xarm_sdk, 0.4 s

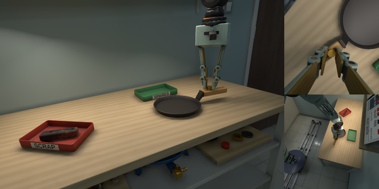R 774 389 886, 0 0 -100, 80 60 0, 22. Camera 241 927 1115, 87 -35 -34, -40 -91 -8
arm.set_servo_cartesian([773.7, 388.8, 886.3, -180.0, -0.2, 126.8])
arm.set_gripper_position(108)

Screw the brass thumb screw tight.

arm.set_servo_cartesian([773.8, 388.9, 887.3, -179.9, -0.1, 88.7])
arm.set_gripper_position(61)
